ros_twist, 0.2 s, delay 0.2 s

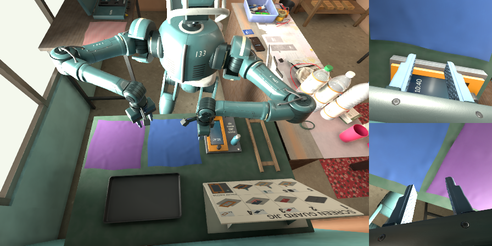R 359 -124 128, -1 0 -100, 79 -62 -1, 46. L 330 132 84, 1 0 -100, -97 -25 -1, 46. Base. Camera 692 115 798, -48 -8 -87, -23 97 4

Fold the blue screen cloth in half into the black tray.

right_twist: {linear: {x: 0.032, y: 0.011, z: -0.040}, angular: {x: 0.00, y: 0.01, z: -1.91}}
right_gripper: {position: 0.046}
left_twist: {linear: {x: -0.002, y: 0.000, z: -0.003}, angular: {x: 0.00, y: 0.00, z: 0.00}}
left_gripper: {position: 0.046}
cmd_vel: {linear: {x: 0.000, y: 0.000}, angular: {z: 0.00}}
